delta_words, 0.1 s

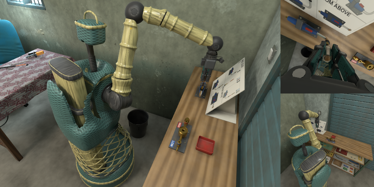R 425 637 945, 0 100 1, -24 1 -97, 19. Base. Camera 856, 0 63 78, 100 0 0

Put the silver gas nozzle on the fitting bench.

R left 14 up 8 near 22 cw 9 close 19
